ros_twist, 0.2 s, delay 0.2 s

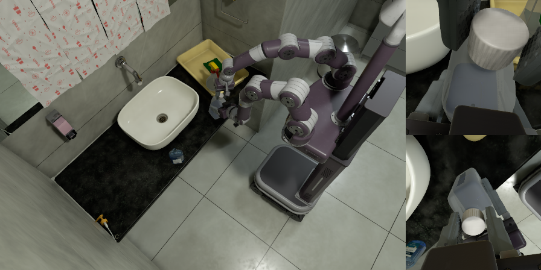R 508 164 197, 13 12 -98, -59 -79 -17, 34. L 525 175 104, 86 -18 -47, -28 -95 -16, 60. Camera -66 916 1442, 35 -35 -87, -78 -63 -6

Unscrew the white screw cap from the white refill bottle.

right_twist: {linear: {x: -0.002, y: -0.003, z: -0.004}, angular: {x: 0.00, y: -0.03, z: -0.02}}
right_gripper: {position: 0.023}
left_twist: {linear: {x: 0.000, y: 0.000, z: 0.000}, angular: {x: 0.00, y: 0.00, z: 0.00}}
left_gripper: {position: 0.052}
